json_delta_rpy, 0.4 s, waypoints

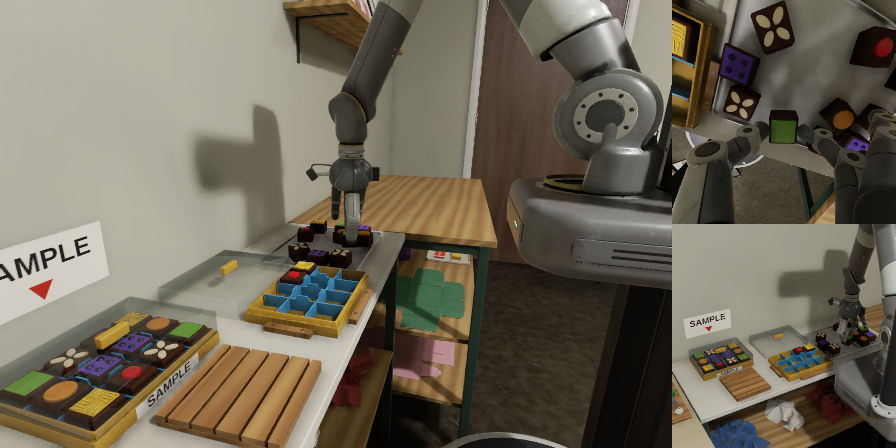R 491 -176 67, 2 -3 -100, 37 -93 3, 36, tips 0 -32 175, 30 112 167, 0 28 178, -30 113 166. Camera 241 657 336, 31 -91 -28, -95 -32 0

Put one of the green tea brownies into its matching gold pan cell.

{"arm": {"position": {"x": 10.6, "y": 72.4, "z": 25.2}, "rotation": {"roll": -0.1, "pitch": 0.2, "yaw": -4.2}, "grip": 0.14, "thumb": {"thumb_x": 0.0, "thumb_y": 3.4, "thumb_z": -0.8}, "index": {"index_x": 0.0, "index_y": -7.4, "index_z": 3.7}, "middle": {"middle_x": 0.0, "middle_y": -5.1, "middle_z": -0.9}, "ring": {"ring_x": 0.0, "ring_y": -4.6, "ring_z": 2.4}}}
